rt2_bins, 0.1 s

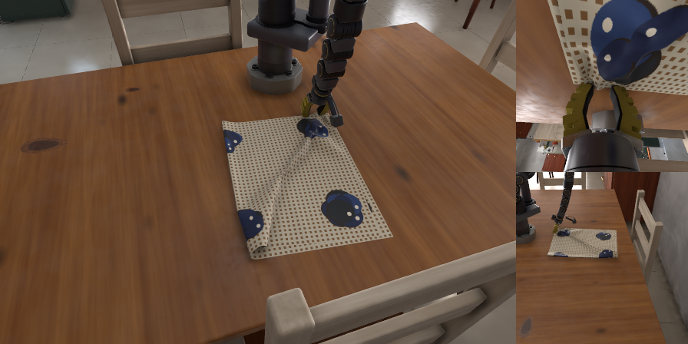R 102 177 19, -28 -24 -93, 66 -75 -1, 27. Camera 816 422 576, -59 -34 -74, -51 86 0

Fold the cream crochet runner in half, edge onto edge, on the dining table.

0 128 128 128 128 128 128 183
